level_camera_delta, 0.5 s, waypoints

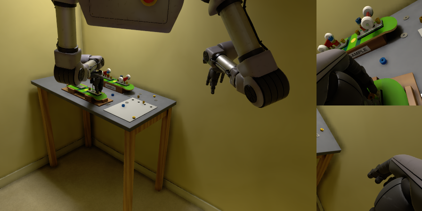R 286 342 979, 0 100 0, 9 0 100, 96, tips 15 -12 123, 26 105 124, 5 106 125, -16 106 122, -40 102 103. L -319 501 1210, 0 100 0, -24 0 -97, 9, tips 15 -35 124, 21 -58 125, 5 -58 125, -11 -40 66, -27 -37 59. Base. Camera 1348, 4 43 90, 100 -8 0

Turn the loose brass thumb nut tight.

R500500500 L498501499500610500491t501480493i499509496m500509496r500500497l500500497 B500500500
